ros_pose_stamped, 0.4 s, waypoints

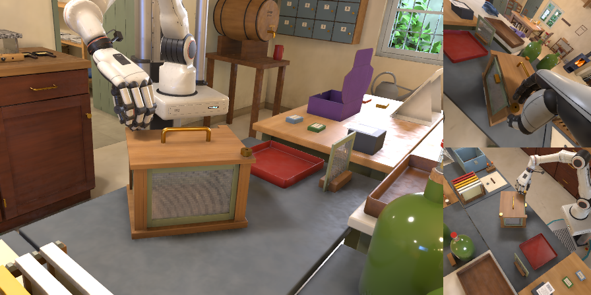R 488 -318 950, -1 2 -100, 83 55 1, 42, tips 21 34 176, 30 98 178, 6 98 178, -18 99 173, -39 101 155. Base. Camera 1435 -606 1282, -79 48 -38, 49 87 8
pose: {position: {x: 0.4883, y: -0.3184, z: 0.9501}, orientation: {x: -0.473, y: -0.881, z: -0.008, w: 0.009}}
gripper: {position: 0.0423}
thumb: {thumb_x: 0.0210, thumb_y: 0.0344, thumb_z: 0.1763}
index: {index_x: 0.0301, index_y: 0.0982, index_z: 0.1780}
middle: {middle_x: 0.0059, middle_y: 0.0979, middle_z: 0.1778}
ring: {ring_x: -0.0177, ring_y: 0.0987, ring_z: 0.1728}
little: {little_x: -0.0389, little_y: 0.1015, little_z: 0.1547}
base: {forward: 0.0000, left: 0.0000, turn_left: 0.000}

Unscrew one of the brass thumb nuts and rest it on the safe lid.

pose: {position: {x: 0.4892, y: -0.3169, z: 0.9518}, orientation: {x: -0.745, y: -0.667, z: -0.002, w: 0.002}}
gripper: {position: 0.0427}
thumb: {thumb_x: 0.0207, thumb_y: 0.0343, thumb_z: 0.1764}
index: {index_x: 0.0301, index_y: 0.0985, index_z: 0.1780}
ring: {ring_x: -0.0177, ring_y: 0.0985, ring_z: 0.1728}
little: {little_x: -0.0389, little_y: 0.1016, little_z: 0.1547}
